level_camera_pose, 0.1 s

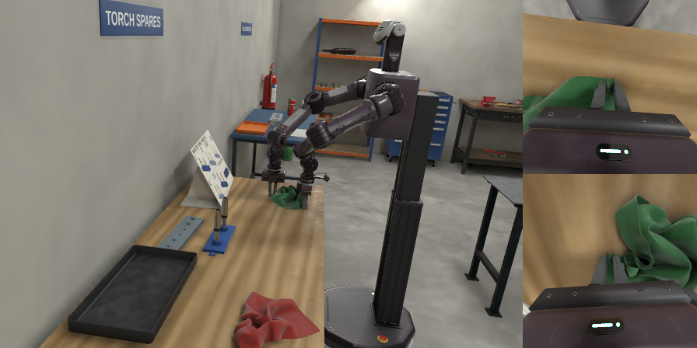R 105 761 1975, 0 100 0, 99 0 -12, 11. L 254 761 1852, 0 100 0, -12 0 -99, 14. Base. Camera 775, 2 32 95, 100 -7 0
R526690744500600500599500488011 L563690713500600500488500401014 B500500500

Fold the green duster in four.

R526691744500600500599500488006 L564691713500600500488500401007
